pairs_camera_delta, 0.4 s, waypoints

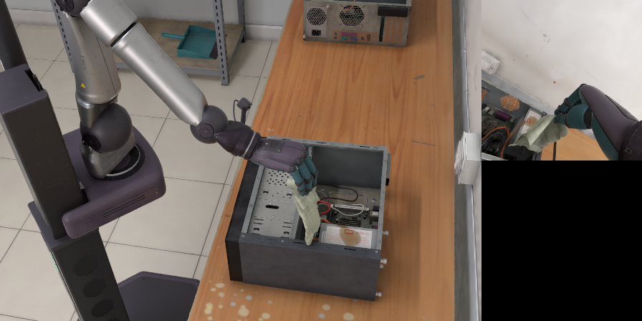R 138 43 1295, 50 71 50, 82 -20 -54, 0, tips 15 38 126, 21 51 126, 3 49 127, -13 47 122, -28 49 109. Camera 1252, -7 -72 -69

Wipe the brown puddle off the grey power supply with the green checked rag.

position x=+56 y=+42 z=+25 rotation rx=-0.3 ry=+0.4 rz=-0.4 grip=+1 thumb thumb_x=+1 thumb_y=+17 thumb_z=-5 index index_x=-1 index_y=-9 index_z=-3 middle middle_x=+1 middle_y=-5 middle_z=-2 little little_x=+0 little_y=+0 little_z=+0
